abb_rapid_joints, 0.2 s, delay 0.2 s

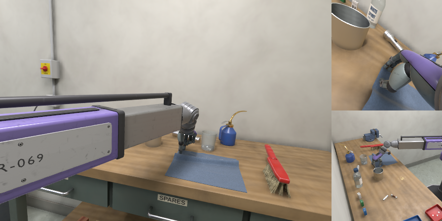R joints 23 90 211 21 -55 -26, 807 -250 16, 6 7 -100, 100 -4 6, 31, tips 15 25 121, 24 71 123, 6 71 123, -9 31 78, -19 32 70. Torso joints 583. Camera 70 -331 310, 96 22 -16, 23 -97 7
MoveAbsJ [23.5,90.4,210.7,20.7,-54.9,-26.5], vmax, fine, tool0;
g_MoveTo 30.8;
Set_thumb [15.3,25.2,121.5];
Set_index [24.0,71.1,123.0];
Set_middle [6.0,70.9,123.1];
Set_ring [-8.5,31.3,78.0];
Set_little [-18.7,32.4,70.3];
Set_torso [582.9];

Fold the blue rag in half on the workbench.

MoveAbsJ [23.6,90.1,207.0,20.9,-54.4,-26.9], vmax, fine, tool0;
g_MoveTo 19.1;
Set_thumb [15.1,30.3,121.9];
Set_index [24.0,63.1,123.0];
Set_middle [6.0,61.8,123.2];
Set_ring [-9.0,31.3,77.8];
Set_little [-18.0,32.1,71.1];
